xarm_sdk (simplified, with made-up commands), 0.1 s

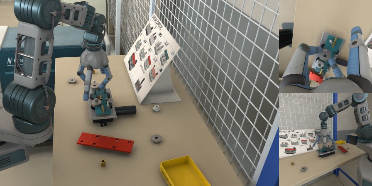R 475 66 114, 0 0 -100, 70 -71 0, 34, tips 0 -27 157, 107 0 152, 0 26 157, -99 0 155. Base. Camera 24 -908 773, 48 69 -54, 84 -54 6
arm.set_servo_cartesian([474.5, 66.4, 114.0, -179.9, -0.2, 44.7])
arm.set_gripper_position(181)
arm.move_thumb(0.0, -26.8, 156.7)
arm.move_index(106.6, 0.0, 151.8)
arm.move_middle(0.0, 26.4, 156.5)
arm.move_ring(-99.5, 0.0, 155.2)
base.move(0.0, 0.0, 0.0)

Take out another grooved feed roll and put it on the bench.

arm.set_servo_cartesian([466.3, 70.4, 126.3, -179.8, 0.1, 45.2])
arm.set_gripper_position(103)
arm.move_thumb(0.0, -18.5, 153.3)
arm.move_index(105.9, 0.0, 151.8)
arm.move_middle(0.0, 13.7, 151.1)
arm.move_ring(-98.2, 0.0, 155.6)
